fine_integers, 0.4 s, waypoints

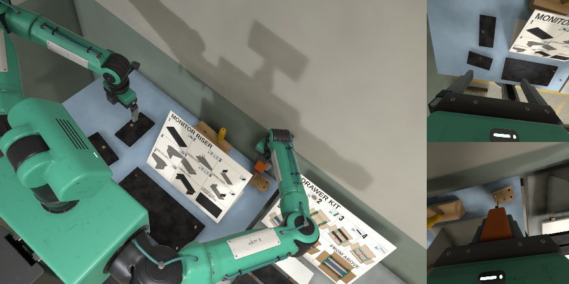R 695 -243 200, 1 0 -100, -5 -100 0, 42. L 418 248 379, 0 0 -100, -1 -100 0, 110. Base. Camera 12 -323 1378, 45 21 -86, 63 -77 14
69465,-24324,19990,-31365,851,-99,4187,41837,24760,37901,31380,-140,25,11000,0,0,0

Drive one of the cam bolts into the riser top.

69511,-24343,19626,-31368,854,-28,3178,41891,24732,37867,31389,-140,16,11000,27,-58,1
